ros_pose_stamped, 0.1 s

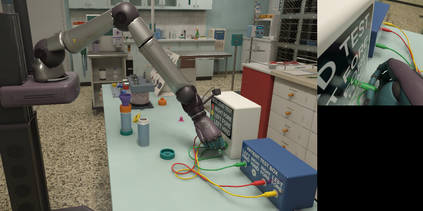R 669 -306 31, 46 12 -88, 1 -99 -12, 0, tips 16 36 106, 18 57 108, 7 45 63, -10 43 56, -22 42 51. Base. Camera 262 -1122 486, 20 93 -31, 98 -21 0
pose: {position: {x: 0.6688, y: -0.3058, z: 0.0313}, orientation: {x: -0.970, y: 0.010, z: -0.237, w: 0.062}}
gripper: {position: 0.0003}
thumb: {thumb_x: 0.0159, thumb_y: 0.0355, thumb_z: 0.1058}
index: {index_x: 0.0184, index_y: 0.0568, index_z: 0.1085}
middle: {middle_x: 0.0066, middle_y: 0.0449, middle_z: 0.0627}
ring: {ring_x: -0.0103, ring_y: 0.0434, ring_z: 0.0559}
little: {little_x: -0.0224, little_y: 0.0421, little_z: 0.0513}
base: {forward: 0.0000, left: 0.0000, turn_left: 0.000}

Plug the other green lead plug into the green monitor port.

pose: {position: {x: 0.6800, y: -0.3028, z: 0.0339}, orientation: {x: -0.969, y: 0.007, z: -0.240, w: 0.063}}
gripper: {position: 0.0000}
thumb: {thumb_x: 0.0215, thumb_y: 0.0578, thumb_z: 0.0911}
index: {index_x: 0.0244, index_y: 0.0335, index_z: 0.0903}
middle: {middle_x: 0.0066, middle_y: 0.0449, middle_z: 0.0625}
ring: {ring_x: -0.0104, ring_y: 0.0436, ring_z: 0.0554}
little: {little_x: -0.0214, little_y: 0.0414, little_z: 0.0507}
